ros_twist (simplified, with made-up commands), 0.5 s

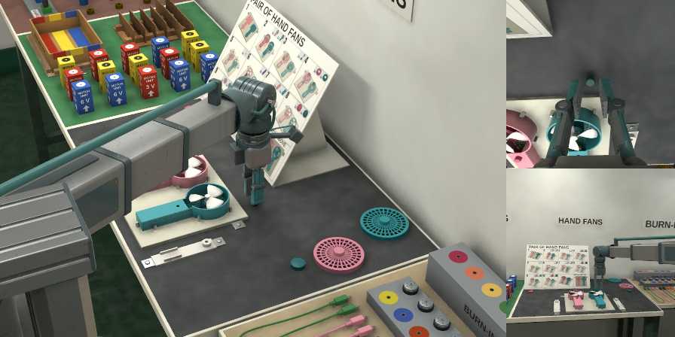R 435 -611 36, 0 0 -100, -100 0 0, 23. Camera -844 -40 1084, 75 -33 -58, -41 -91 -1

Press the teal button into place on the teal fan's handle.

twist: {linear: {x: 0.000, y: 0.000, z: -0.021}, angular: {x: 0.00, y: 0.00, z: 0.00}}
gripper: {position: 0.023}
